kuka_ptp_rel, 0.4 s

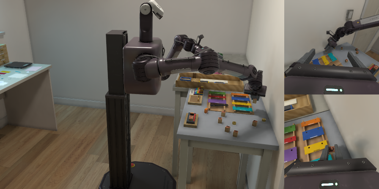R joints 101 5 -126 55 -18 31 -82, 686 97 76, 23 62 -75, 94 -34 1, 19. L joints 7 41 34 144 -79 -8 -97, 451 197 271, 77 -57 -29, -61 -79 -9, 110. Torso joints 625. Base. Camera 262 -1491 708, -14 92 -37, 99 15 -1

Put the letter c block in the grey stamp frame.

R: PTP_REL {A1 8.76, A2 16.75, A3 0.24, A4 29.42, A5 -0.95, A6 -8.92, A7 -1.97}
R: GRIP(0.0)
L: PTP_REL {A1 -0.09, A2 -0.08, A3 0.07, A4 -0.18, A5 0.02, A6 0.06, A7 -0.23}
